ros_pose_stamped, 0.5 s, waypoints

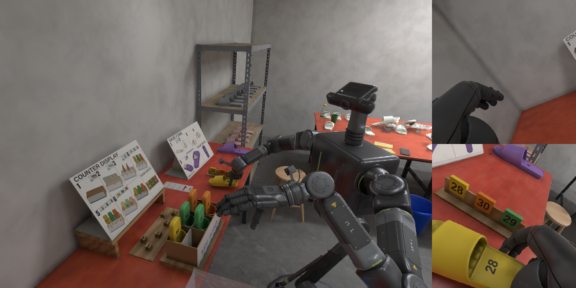R 341 -505 42, 19 -9 -98, -43 -90 -1, 50, tips 15 16 124, 24 81 125, 6 80 124, -9 40 60, -21 39 55. L 530 254 426, 57 -6 -82, -82 9 -57, 96, tips 15 12 123, 21 -106 124, 4 -106 125, -13 -107 122, -28 -104 102. Base. Camera 693 761 867, -18 -90 -40, -98 19 2
right_pose: {position: {x: 0.3406, y: -0.5049, z: 0.0419}, orientation: {x: 0.970, y: -0.217, z: 0.104, w: 0.021}}
right_gripper: {position: 0.0498}
right_thumb: {thumb_x: 0.0151, thumb_y: 0.0156, thumb_z: 0.1240}
right_index: {index_x: 0.0236, index_y: 0.0806, index_z: 0.1252}
right_middle: {middle_x: 0.0058, middle_y: 0.0800, middle_z: 0.1242}
right_ring: {ring_x: -0.0094, ring_y: 0.0398, ring_z: 0.0603}
right_little: {little_x: -0.0209, little_y: 0.0392, little_z: 0.0548}
left_pose: {position: {x: 0.5303, y: 0.2538, z: 0.4263}, orientation: {x: -0.638, y: 0.709, z: -0.222, w: 0.202}}
left_gripper: {position: 0.0960}
left_thumb: {thumb_x: 0.0151, thumb_y: 0.0120, thumb_z: 0.1231}
left_index: {index_x: 0.0211, index_y: -0.1057, index_z: 0.1242}
left_middle: {middle_x: 0.0040, middle_y: -0.1062, middle_z: 0.1253}
left_ring: {ring_x: -0.0125, ring_y: -0.1069, ring_z: 0.1215}
left_little: {little_x: -0.0281, little_y: -0.1044, little_z: 0.1022}
base: {forward: 0.0000, left: 0.0000, turn_left: 0.000}

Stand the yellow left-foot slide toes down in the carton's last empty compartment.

right_pose: {position: {x: 0.3910, y: -0.4414, z: 0.1148}, orientation: {x: 0.990, y: -0.035, z: 0.134, w: -0.016}}
right_gripper: {position: 0.0301}
right_thumb: {thumb_x: 0.0174, thumb_y: 0.0453, thumb_z: 0.1171}
right_index: {index_x: 0.0226, index_y: 0.0620, index_z: 0.1222}
right_middle: {middle_x: 0.0061, middle_y: 0.0635, middle_z: 0.1215}
right_ring: {ring_x: -0.0104, ring_y: 0.0407, ring_z: 0.0574}
right_little: {little_x: -0.0210, little_y: 0.0402, little_z: 0.0522}
left_pose: {position: {x: 0.5303, y: 0.2539, z: 0.4262}, orientation: {x: -0.638, y: 0.709, z: -0.223, w: 0.202}}
